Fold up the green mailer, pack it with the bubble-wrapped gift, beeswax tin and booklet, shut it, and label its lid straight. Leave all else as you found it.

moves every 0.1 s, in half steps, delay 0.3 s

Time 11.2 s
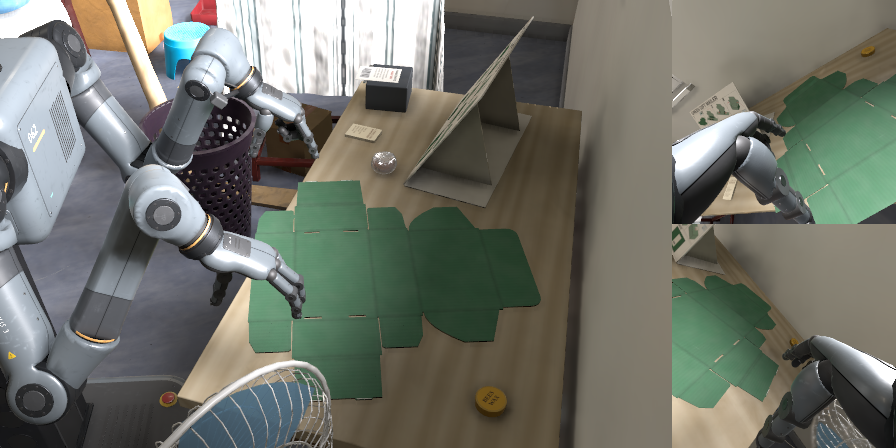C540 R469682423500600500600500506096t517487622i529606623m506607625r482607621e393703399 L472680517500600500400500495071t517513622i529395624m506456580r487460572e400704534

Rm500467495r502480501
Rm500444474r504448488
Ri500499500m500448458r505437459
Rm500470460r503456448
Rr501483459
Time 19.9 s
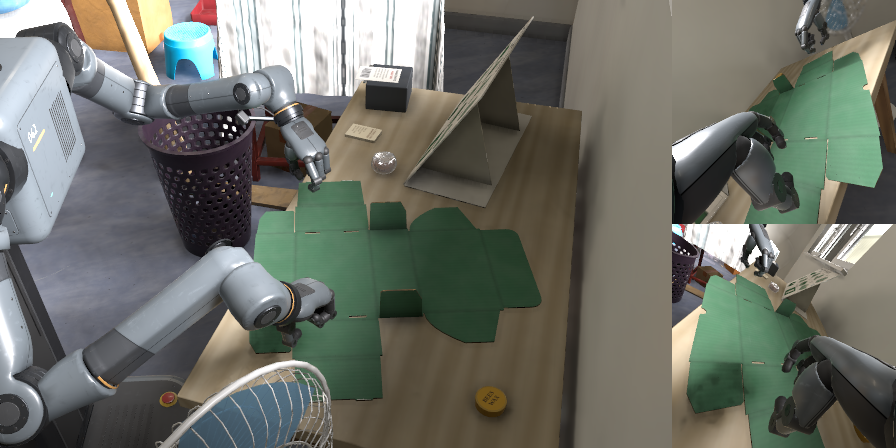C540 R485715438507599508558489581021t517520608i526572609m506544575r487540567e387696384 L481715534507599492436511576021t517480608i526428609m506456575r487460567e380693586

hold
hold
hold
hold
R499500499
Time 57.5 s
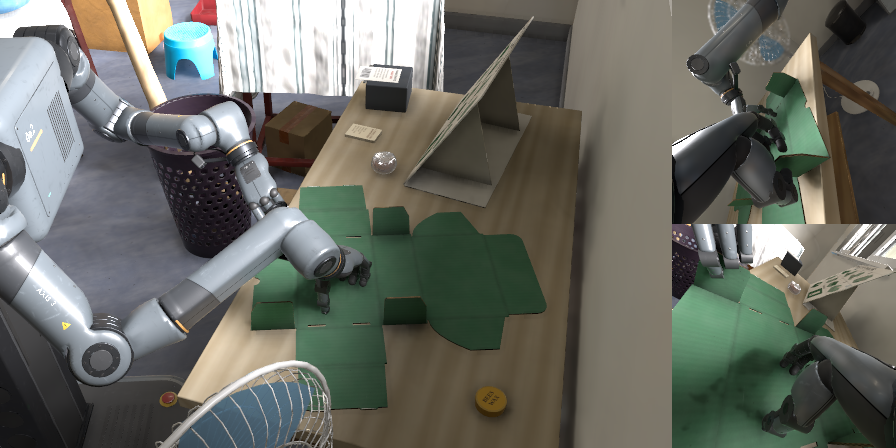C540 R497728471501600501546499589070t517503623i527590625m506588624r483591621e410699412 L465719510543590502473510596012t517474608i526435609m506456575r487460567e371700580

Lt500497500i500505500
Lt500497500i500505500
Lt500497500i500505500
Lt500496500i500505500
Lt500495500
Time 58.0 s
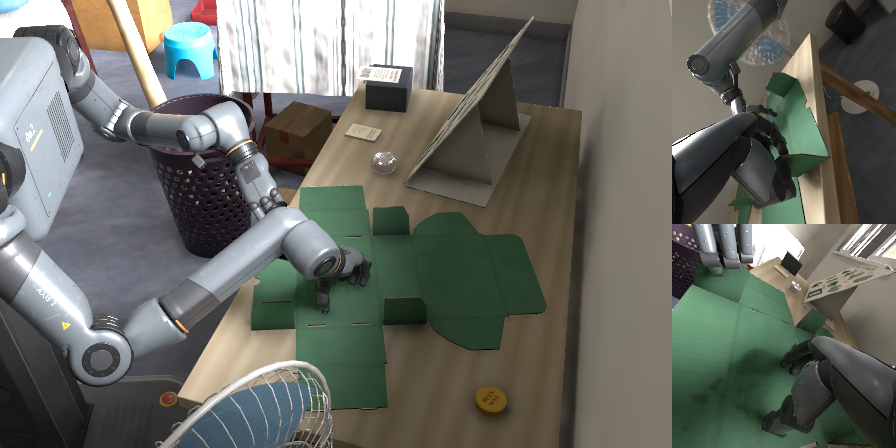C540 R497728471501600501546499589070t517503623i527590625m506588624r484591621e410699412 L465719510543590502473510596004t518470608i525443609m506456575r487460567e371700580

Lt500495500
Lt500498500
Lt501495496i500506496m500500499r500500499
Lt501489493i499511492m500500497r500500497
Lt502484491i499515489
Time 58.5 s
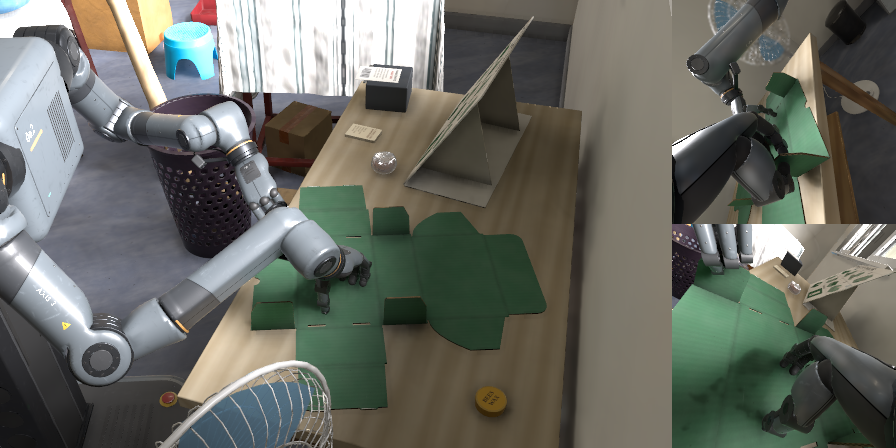C540 R497728471501600501546499589070t517503623i527590625m506588624r483591621e410699412 L465719510543590502473510596000t518465608i524449609m506456575r487460567e371700580

Lt502485492m500500497r500500497
Lt503485492i499515489m500500497r500500497
Lm500500497r500500497
Lm500500497r500500497
Lm500500497r500500497
hold
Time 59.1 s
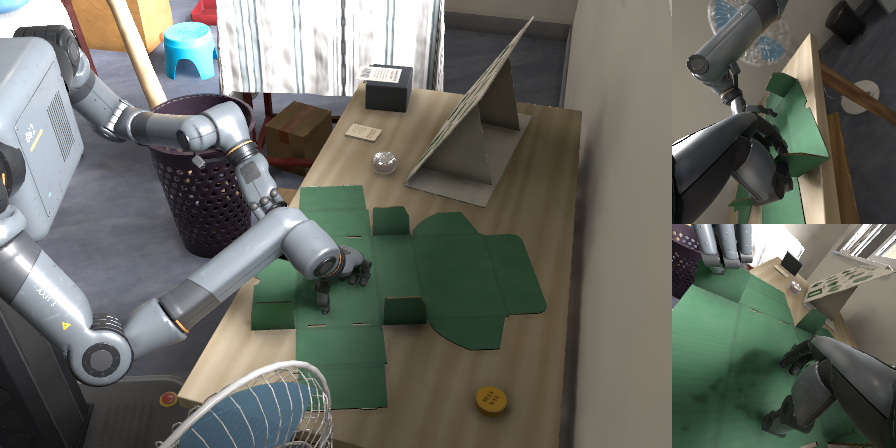C540 R497728471501600501546499589070t517503623i527590625m506588624r483591621e410699412 L465719509543590502474510596000t517463607i524450609m506456571r487460563e371700580

Lm500500497r500499497
hold
hold
Lm500499498r500499499
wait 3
L510500502498500510500
L518496502498500524500
L527494502499500534500
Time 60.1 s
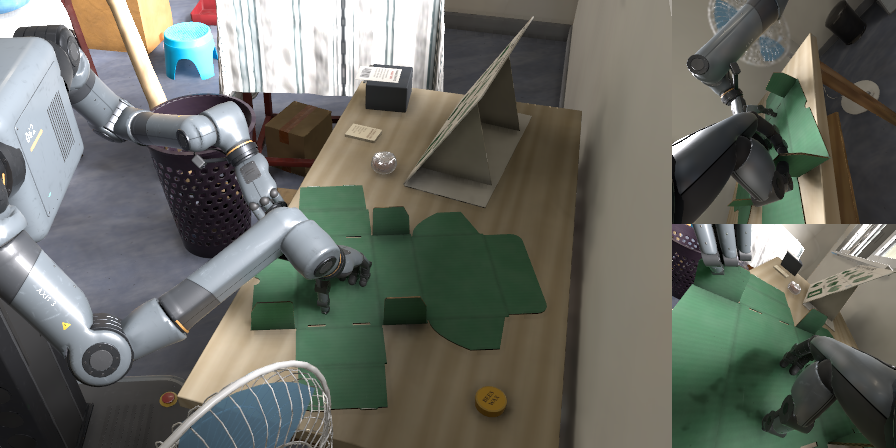C540 R497728471501600501546499589070t517503623i527590625m506588624r483591621e410699412 L465719509543590502474510596000t517463607i524450609m506455564r487458557e371700580

L531494501498500538500
L532496502498498538500
L534498503498498538500
L535500502498500538500
L535502502498500538500
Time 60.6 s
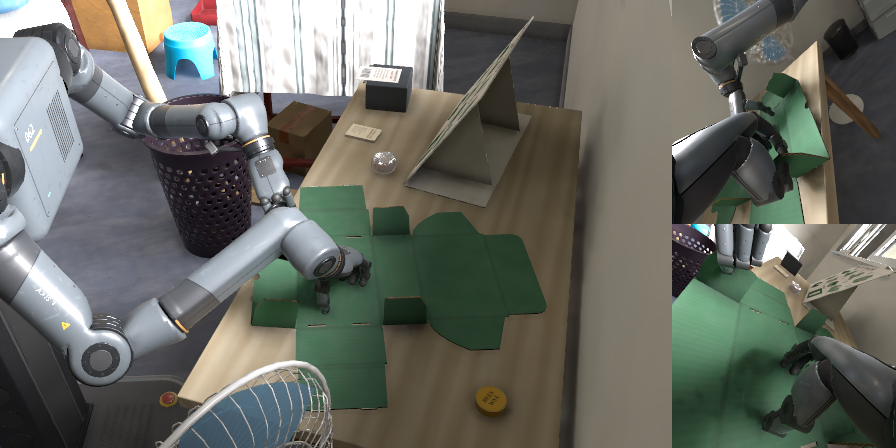C540 R497728471501600501546499589070t517503623i527590625m506589624r483591621e410699412 L468718509522598501472506596000t517463607i524450609m506455564r487458557e383698579

L535504502498500538500e561484471
L537506503498500538500
L544510502498498538500
L552516502498498535500
L555524502498500527500
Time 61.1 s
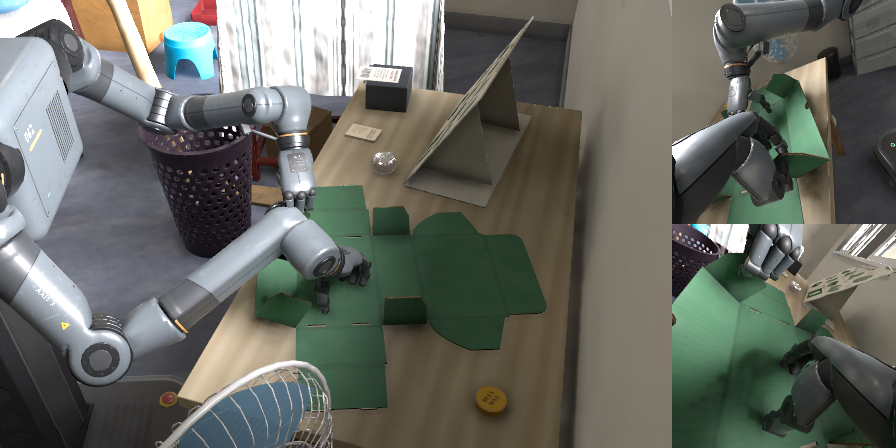C540 R497728471501600501546499589070t517503623i527590625m506589624r483591621e410700412 L473716510487599499472497596000t517463607i524450609m506455564r487458557e401693574

L555532502498500516500
L551538504
L547544502501500501500
L535538502
L518524502
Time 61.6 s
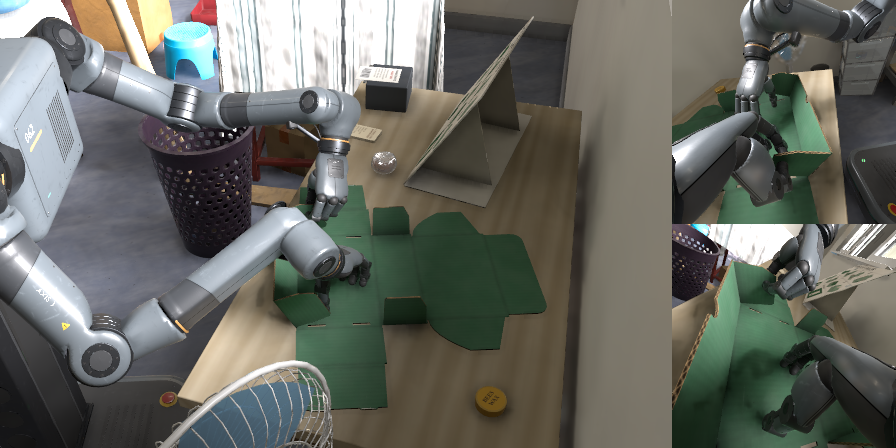C540 R497728471501600501546499589070t517503623i527590625m506589624r484591621e410700412 L483718510462593498473491596000t516463607i524450609m506455564r487458557e417685564

L508514500
hold
hold
L506508500t502492497i500508495
L503504500t500499500i500501500
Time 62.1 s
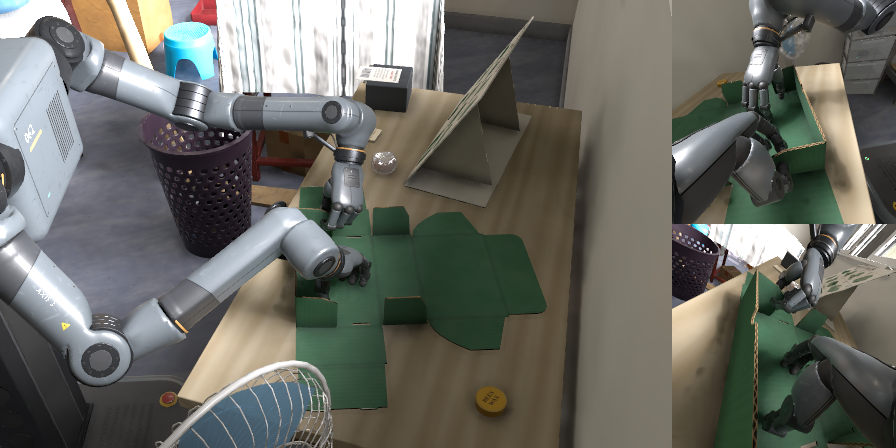C540 R497728471501600501546499589070t517503623i527590625m506589624r484591621e410700412 L490723511461592498473491596000t517464607i524450609m506455563r487458557e422682560

L503500500t500501500i500499500
L500498500t500502500i500498500
L500496500t500503500i500497500
L500490500t500503500i500497500
L501466499t500508500i501489500m500501504r500501504
L504442499t500513500i501484500m500501507r500502506
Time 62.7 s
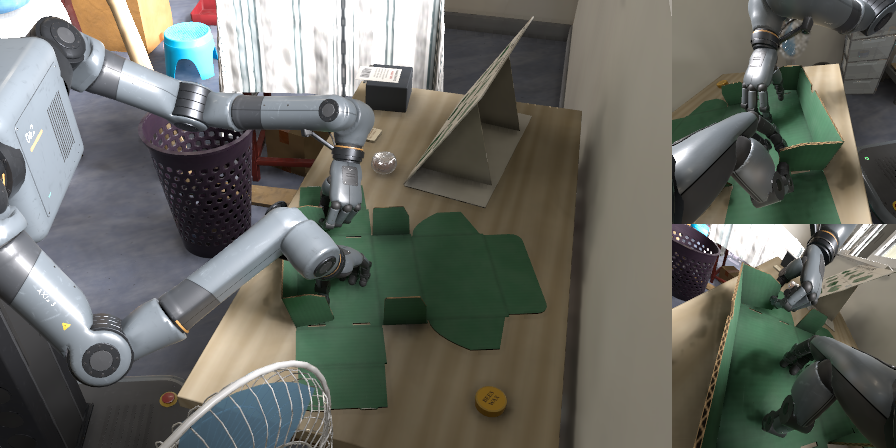C540 R497728471501600501546499589070t517503623i527590625m506588624r483591621e410700412 L489722511461592498473490596000t517465607i524448609m506455563r487458557e421682561

L504432499t501511500i502483500m500502507r500502506
L506436500t500508500m500500506r500501506
L506462500t500502500m500500505r500500504
hold
hold
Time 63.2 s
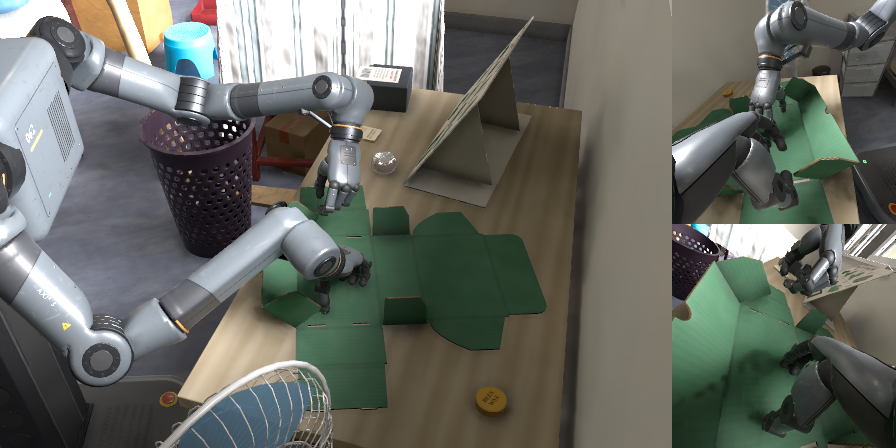C540 R497728471501600501546499589070t517503623i527590625m506588624r483591621e410700412 L489708510461592498473490596018t517478607i526431609m506457570r487460563e422680563

Lr500500501
L513504499499500499500
L547508499500500486500
L583512500502500473500
L599514499502500468500
L600516500502500465500
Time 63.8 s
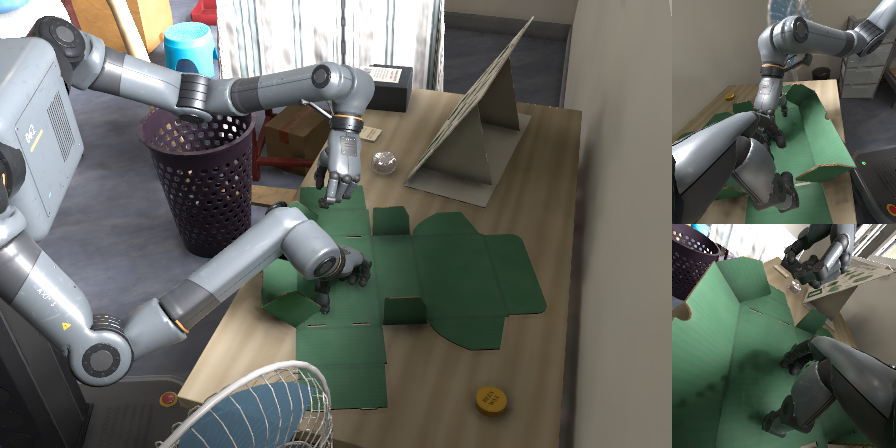C540 R497728471501600501546499589070t517503623i527590625m506588624r484591621e410700412 L490705511462592498473491596020t517479607i526428609m506457574r487460567e423678563

L599518504503500463500
L596520507503500463500
L589524514502500462500
L576526518502500465500
L548520515502500479500
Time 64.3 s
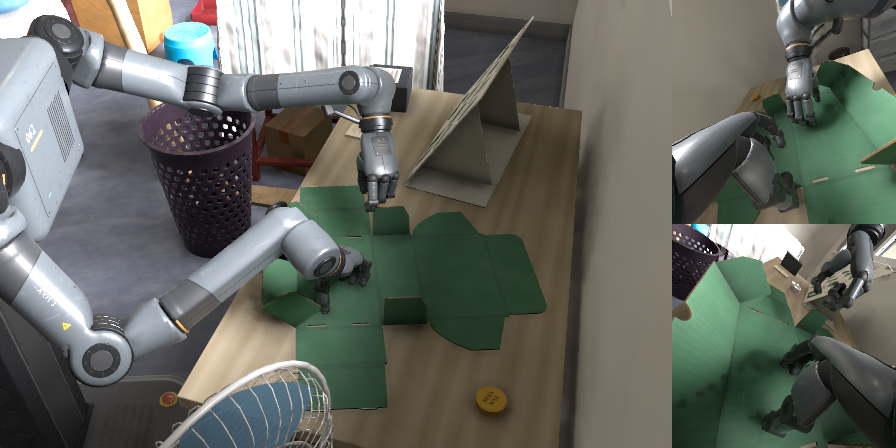C540 R497728471501600501546499589070t517503623i527590625m506588624r483591621e410700412 L512707511487599499472497596020t517479607i526428609m506457574r487460567e431670555

L520510506500500492500
hold
hold
hold
hold
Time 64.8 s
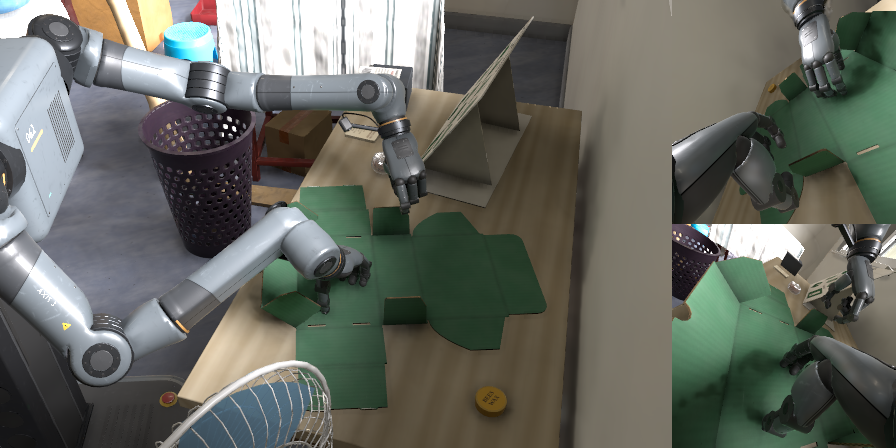C540 R497728471501600501546499589070t517503623i527590625m506588624r483591621e410700412 L530712514513599500472504596020t517479607i526428609m506457574r487460567e434666551

L504506499
L504508499
hold
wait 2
L506520497
L506536494
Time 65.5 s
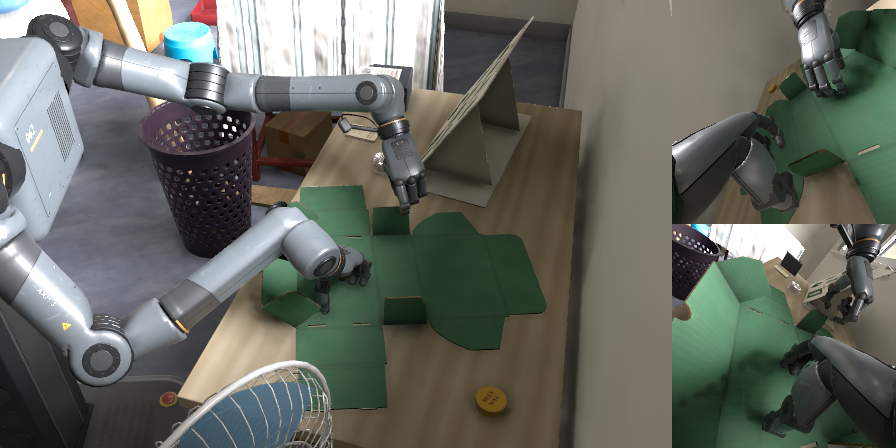C540 R497728471501600501546499589070t517503623i527590625m506588624r483591621e410700412 L530712514514599500472504596020t517479607i526428609m506457574r487460567e434667551

L504542493501498501500
L506540494
L504526496
hold
hold
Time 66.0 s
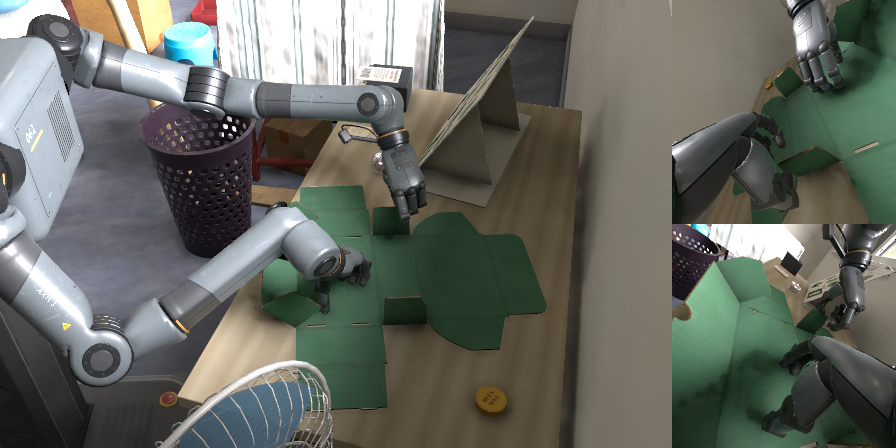C540 R497728471501600501546499589070t517503623i527590625m506588624r483591621e410700412 L530718513514599501471503596020t517479607i526428609m506457574r487460567e434667550

hold
L506506500
Lt500497500i500503500
Lt500495500i499505500
hold
Li499505500
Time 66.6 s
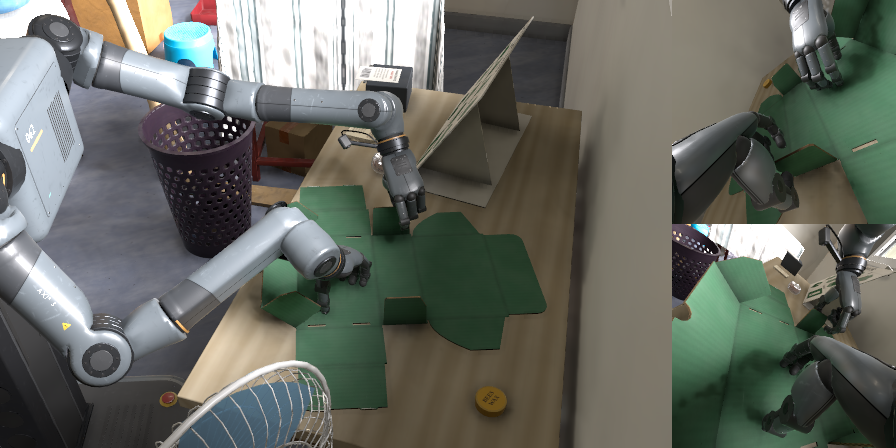C540 R497728471501600501546499589070t517503623i527590625m506588624r483591621e410700412 L530720512514599501471503596020t517479607i526428609m506457574r487460567e434668548

Li499505500
Lt500499500i499505500
Lt500498500i499505500
Lt500497500i499505500
Lt500496500i499505500
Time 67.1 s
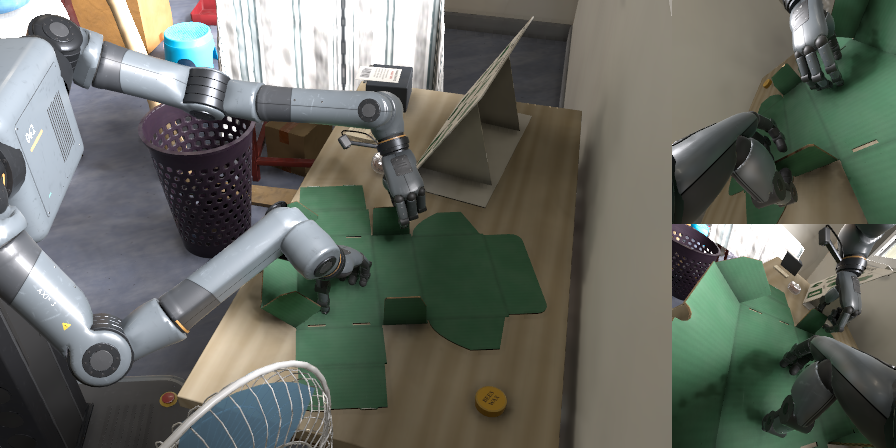C540 R497728471501600501546499589070t517503623i527590625m506588624r484591621e410700412 L530720512514599501471503596011t517474608i526435609m506457574r487460567e434668548

Li499505500
Lt500497500i499505500
Lt500497500i499505500
Lt500496500i499505500
Lt500496500i500504500
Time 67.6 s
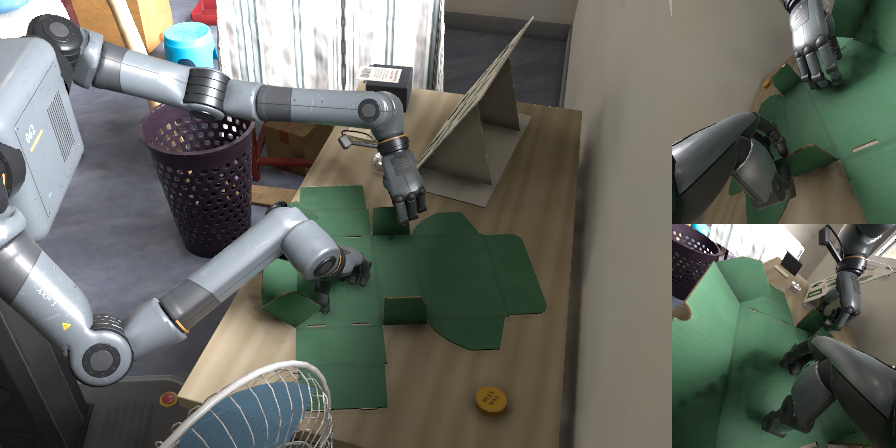C540 R497728471501600501546499589070t517503623i527590625m506588624r483591621e410700412 L530720512514599501471503596004t517470608i525443609m506457574r487460567e434668548

Lt500500499i500501500
Lt501497498i500503498m500500499r500500499
Lt501491495i499508494m500500497r500500497
Lt502485493i499512491
Lt502487494m500500497r500500497
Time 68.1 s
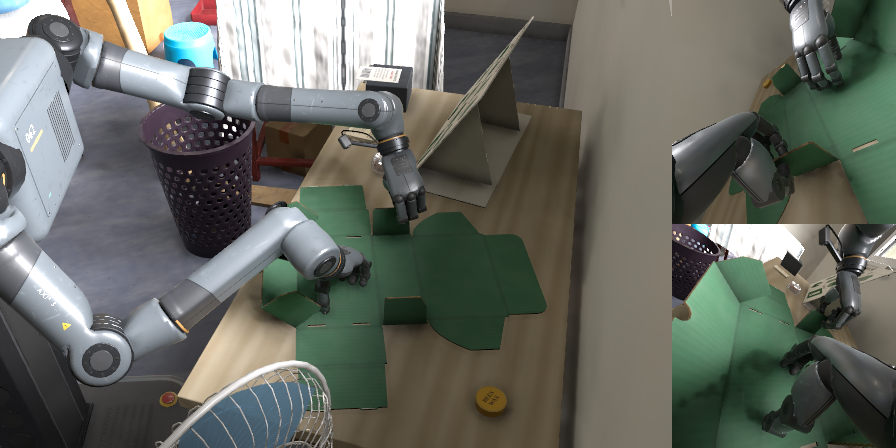C540 R497728471501600501546499589070t517503623i527590625m506588624r483591621e410700412 L530720512514599501471503596000t517467608i524449609m506456575r487460567e434668548

Lt502489495i499509494m500500497r500500497
Lt501491496i499508495m500500497r500500497
Lt501494498i499506497m500500497r500500497
Lm500500497r500500497
Lm500500497
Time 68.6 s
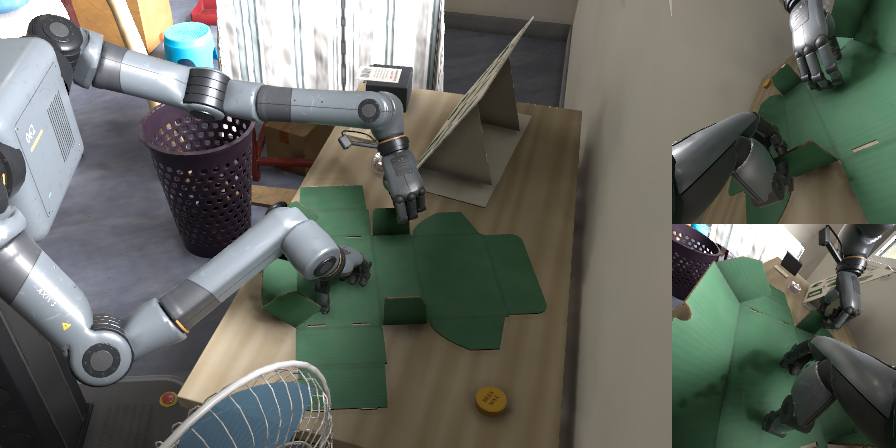C540 R497728471501600501546499589070t517503623i527590625m506588624r484591621e410700412 L530720512514599501471503596000t517465607i524450608m506456570r487460562e434668548

Lt501493497m500500497r500499497
hold
Lm500499498
Lm500499498r500499499
L504504501501500499500
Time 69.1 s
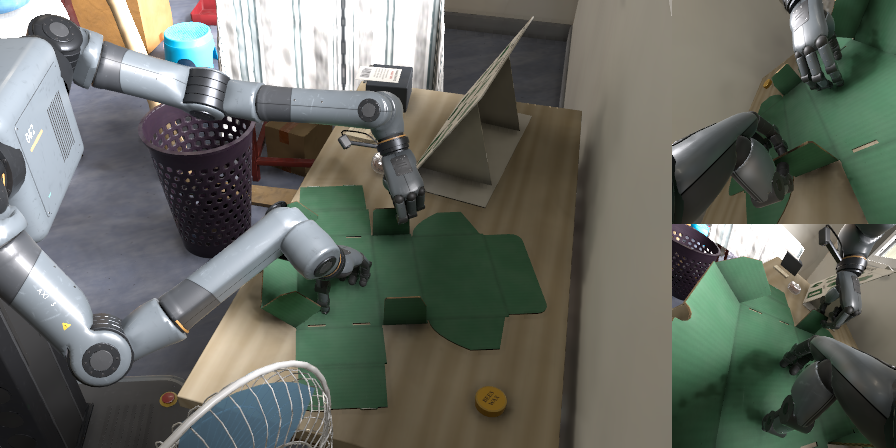C540 R497728471501600501546499589070t517503623i527590625m506588624r484591621e410700412 L530720512514599501471503596000t517465607i524450608m506456566r487459558e434668548

L499498501500500486500
L489492500502500473500
L482488501503500466500i500507495r500499500
L480488500503500463500t502491496i499509494
L480490500502502462500t502489495i499510493
L477492500501502463500t503488493i499512491
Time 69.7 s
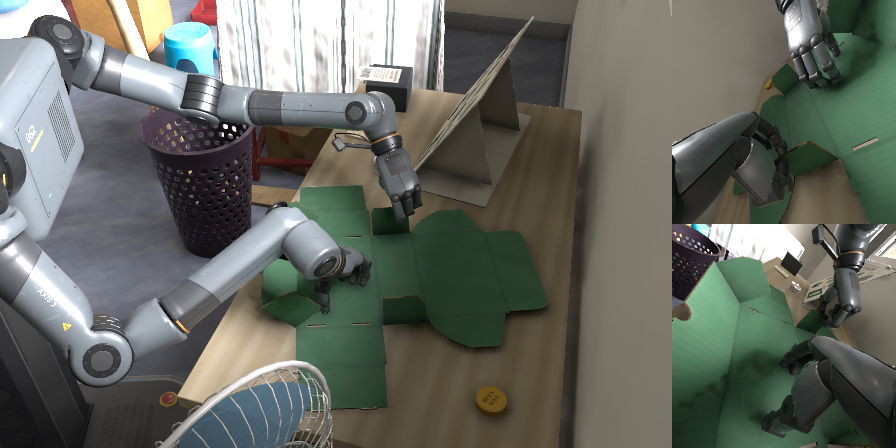C540 R497728471501600501546499589070t517503623i527590625m506588624r484591621e410700412 L529719512525597502472506596000t517464607i524450609m506455563r487458557e428676555

L475496500502500465500t503486493i499513490
L473498498502500465500t504485491i499515488
L468500498503500469500
L462504498505500476500t504484491i499516487
L456512498503500492500
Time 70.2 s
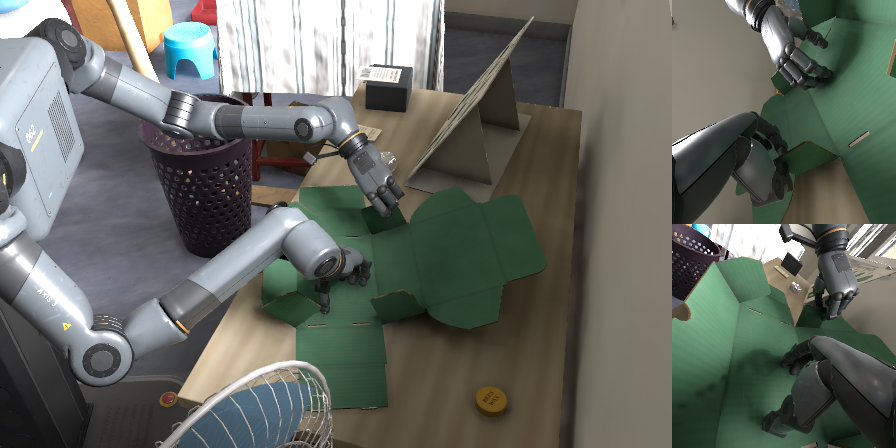C540 R497728471501600501546499589070t517502623i527589625m506588624r484591621e410700412 L523715512557582502476514596000t517464607i524450609m506455563r486457557e411691565

L453518498500500508500
L456526498498500524500
L462534498498500535500
L466542499499500542500
L472548500501500541500
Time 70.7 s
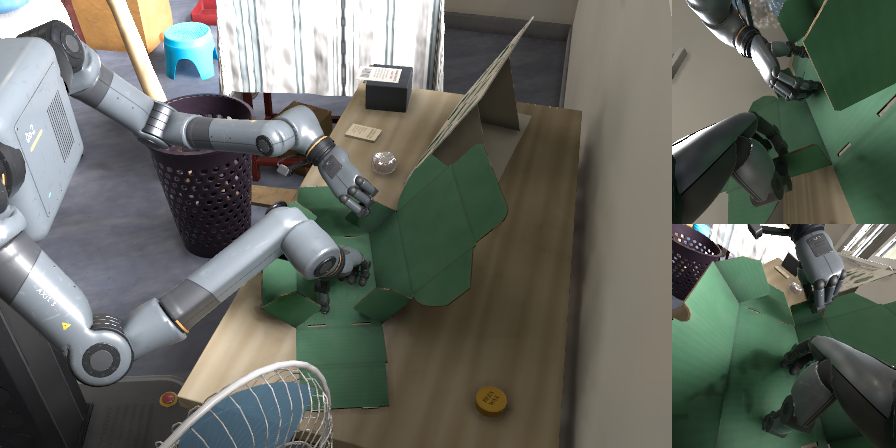C540 R497728471501600501546499589070t516503623i527589625m506588624r483591621e410700412 L512713511570572503478517596000t516463607i524450609m506455563r486457557e397698569

L486540500500500528500
hold
hold
L511518503503500503500
L521506505502500490500
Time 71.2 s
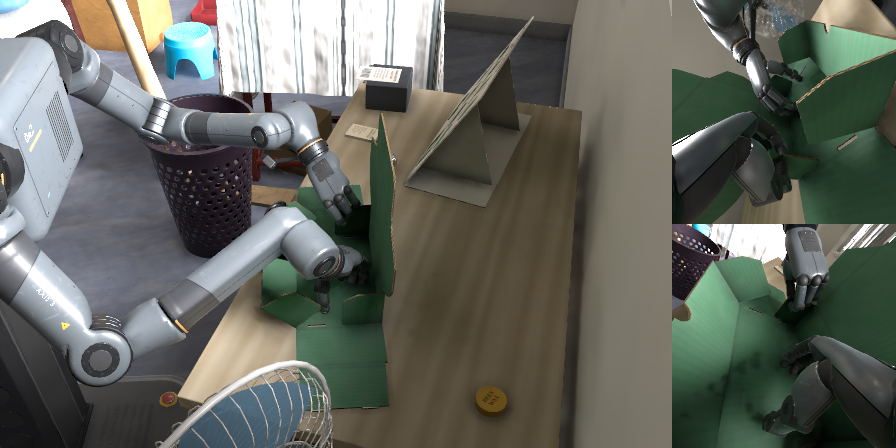C540 R497728471501600501546499589070t516503623i527590625m506589624r483591621e410700412 L501719511547588502474512596000t515463607i524450609m506455563r486457557e398697571

L535492505502500476500
L544486505503500469500
L548484504503498466500
L557488504503498472500
L562492504502500479500
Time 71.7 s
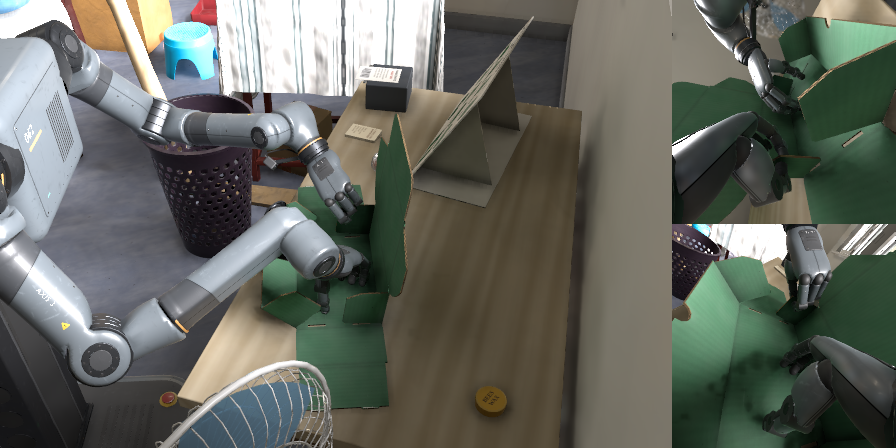C540 R497728471501600501546499589070t516503623i527590625m506589624r483591621e410700412 L504717511554584502476514596000t515463607i524450609m506455563r486457557e398697571

L545496504502500487500
L521496502
hold
hold
L510496502t505487493i499513490
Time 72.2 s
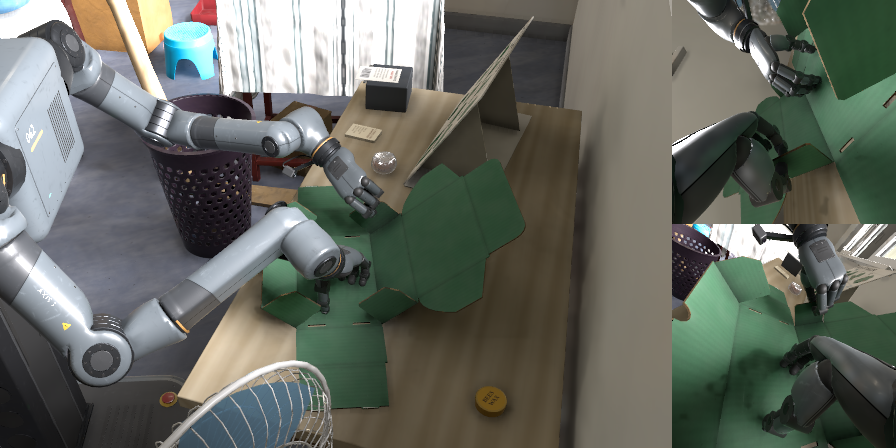C540 R497728471501600501546499589070t516503623i527590625m506588624r483591621e410700412 L516714512571571503479517596000t515463607i524450608m506455563r486457557e400697569

L513498502t502495498i500505497
L513498502t500501500i500499500
L511500500
L511502500t499502499i500498500
L511502500t499502499i500498500
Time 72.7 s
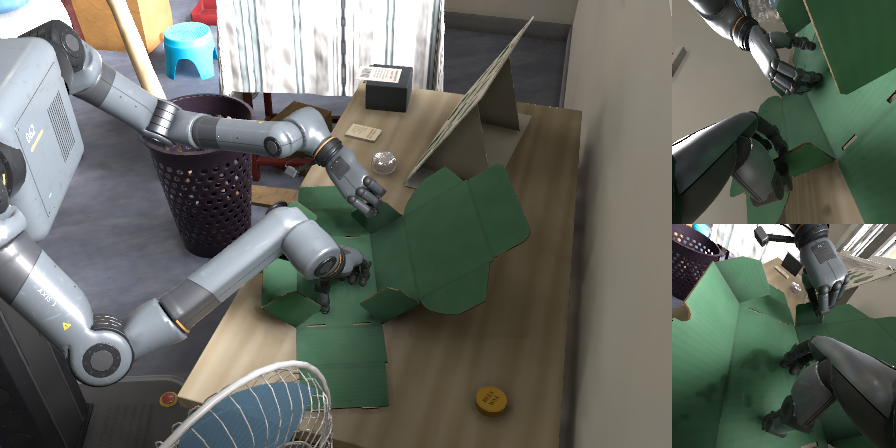C540 R497728471501600501546499589070t517503623i527590625m506588624r484591621e410700412 L518713512572570503479517596000t516464608i524450609m506455563r486457557e401696569

L508482500t500505500i501494500m500500501r500500501
L506460500t501509501i501487500m500501505r500501505
L504450499t501514500i501483500m500500506
L504452499t501510500i501485500m500500506r500501505
L506472500t501506500m500500506r500501505
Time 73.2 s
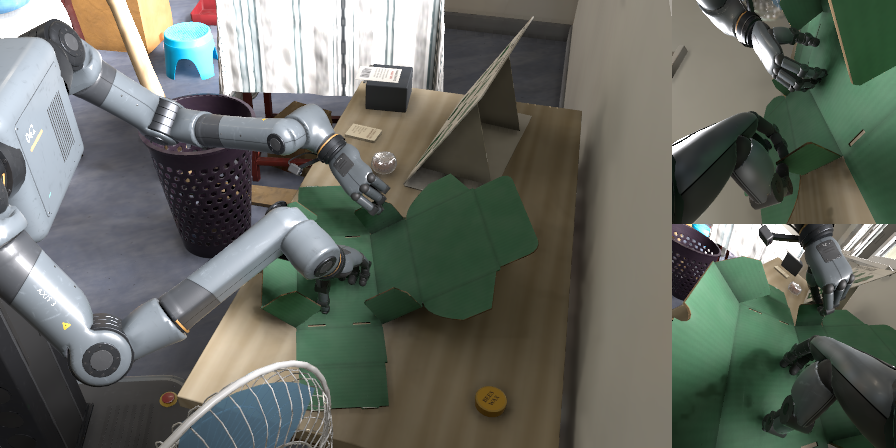C540 R497728471501600501546499589070t517503623i527590625m506588624r483591621e410700412 L520710512572569504479517596000t515467607i524447609m506455564r486457557e403695569

Lt501501500m500501505
Lr500501504
Lm500500502
L501506504499500504500
L484510535494494514500
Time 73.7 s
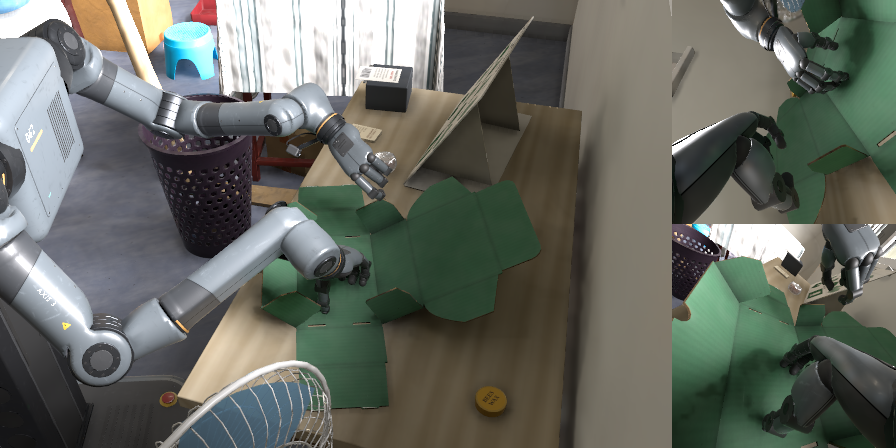C540 R497728471501600501546499589070t517503623i527590625m506588624r483591621e410700412 L519700512572569504479517596021t517480608i526429609m506456572r487459564e405693570

L466516569488488525500e466504531
L456518584487486529500e460502536
L456518584488484531500e461498538
L461518580487484532500e467494535
L462516576487486532500e471492531
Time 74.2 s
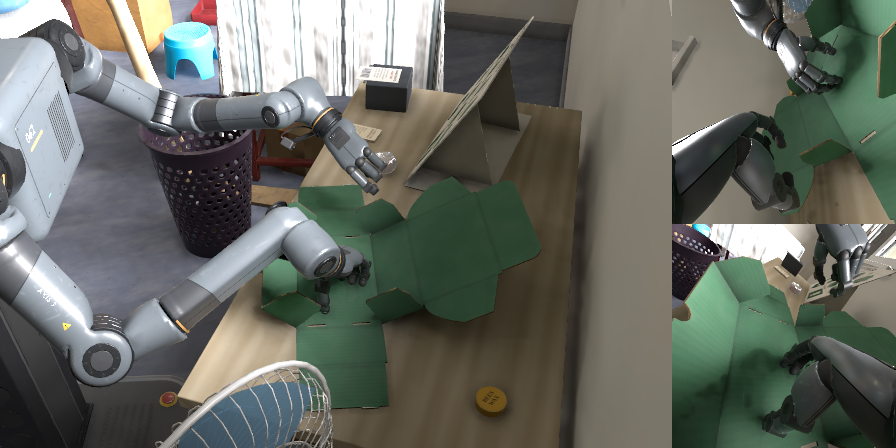C540 R497728471501600501546499589070t517503623i527590625m506589624r483591621e410700412 L515702520564576504472519594021t517479608i526428609m506456575r487460567e401693574

L466516569487486532500
L472514560487484532500
L479512553487484532500
L484512546487486532500
L487518538487486532500
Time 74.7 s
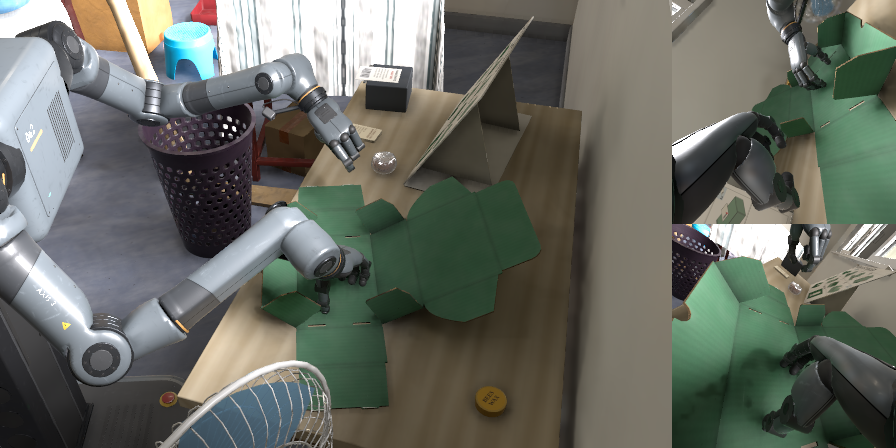C540 R497728471501600501546499589070t516503623i527590625m506589624r483591621e410700412 L501706542539592501454519586021t517479608i526428609m506456575r487460567e392692583

L488528534490486530500
L494554523493490521500
L500572511497494511500
L504552501
L506520500
